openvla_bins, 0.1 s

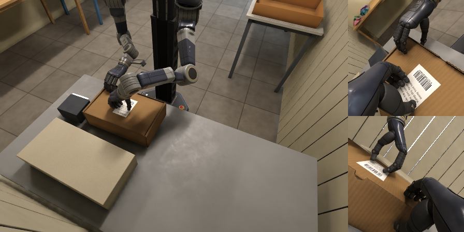R -314 -140 1043, -25 91 31, -28 24 -93, 61, tips 15 9 125, 21 84 125, 4 85 125, -12 85 121, -28 87 109. L -244 -50 944, 4 63 78, 82 42 -38, 39, tips 15 -19 124, 21 -74 125, 4 -73 125, -12 -75 122, -27 -77 109. Base. Camera 1642, 4 -59 -81

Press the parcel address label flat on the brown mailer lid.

128 128 128 128 128 128 153 128 128 128 128 128 128 129 127 128 128 128 128 128 128 128 129 126 130 128 128 128 112 128 128 128 128 128 128 128 128 128 128 128 128 128 128 128 128 128 128
